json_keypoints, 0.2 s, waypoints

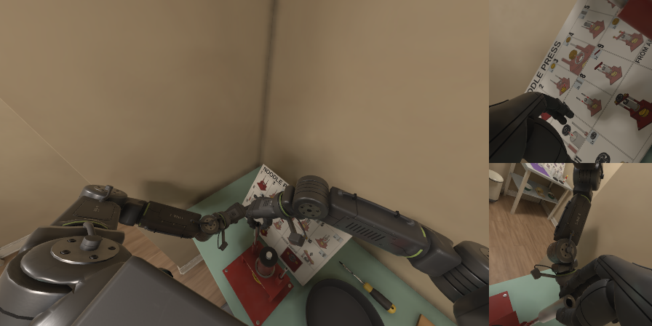R 337 87 339, -4 1 -100, -5 100 1, 10, tips 12 27 104, 20 49 106, 6 50 105, -9 36 47, -18 35 43. L 441 182 146, 50 -2 -87, -71 57 -42, 69, tips 13 2 105, 20 -80 106, 5 -80 105, -8 -34 55, -18 -33 50. Base. Camera 129 35 800, 65 29 -70, 41 -91 0
{"right": {"points": [341.5, 85.7, 459.0, 337.9, 72.3, 338.8, 336.5, 102.2, 339.3], "thumb": [11.8, 26.9, 104.4], "index": [19.7, 48.6, 105.6], "middle": [5.9, 50.1, 105.4], "ring": [-8.6, 35.9, 47.0], "little": [-18.2, 35.0, 42.6]}, "left": {"points": [380.9, 184.1, 250.4, 409.1, 207.3, 127.6, 472.3, 156.5, 165.1], "thumb": [13.0, 1.7, 104.6], "index": [20.2, -80.3, 105.6], "middle": [4.8, -80.2, 105.3], "ring": [-7.9, -34.2, 55.3], "little": [-18.1, -33.2, 49.7]}, "base": [0.0, 0.0, 0.000]}

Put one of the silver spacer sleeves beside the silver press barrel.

{"right": {"points": [341.4, 85.2, 443.0, 337.5, 76.7, 322.9, 336.5, 96.6, 323.2], "thumb": [14.8, 43.9, 98.4], "index": [18.3, 39.8, 102.2], "middle": [4.5, 42.3, 101.6], "ring": [-8.9, 35.3, 46.7], "little": [-17.9, 35.0, 42.6]}, "left": {"points": [380.8, 184.1, 250.4, 409.0, 207.3, 127.7, 472.3, 156.5, 165.2], "thumb": [13.1, 1.6, 104.6], "index": [20.2, -80.2, 105.6], "middle": [4.8, -80.9, 105.3], "ring": [-7.9, -34.3, 55.3], "little": [-17.9, -33.2, 49.0]}, "base": [0.0, -0.3, 0.000]}
